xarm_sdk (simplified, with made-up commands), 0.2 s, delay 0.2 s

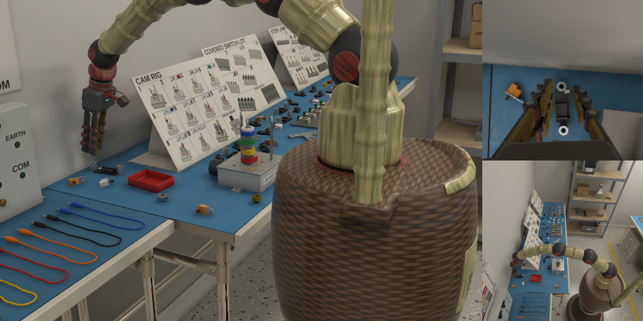R 856 -211 81, 25 1 -97, 4 -100 0, 31. Base. Camera -191 1031 615, 39 -85 -35, -91 -41 -2
arm.set_servo_cartesian([856.3, -210.5, 80.8, -179.8, -14.6, 2.0])
arm.set_gripper_position(199)
base.move(0.0, 0.0, 0.0)

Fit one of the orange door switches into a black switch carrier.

arm.set_servo_cartesian([860.0, -208.7, 54.8, -179.8, -14.6, 2.0])
base.move(0.0, 0.2, 0.0)
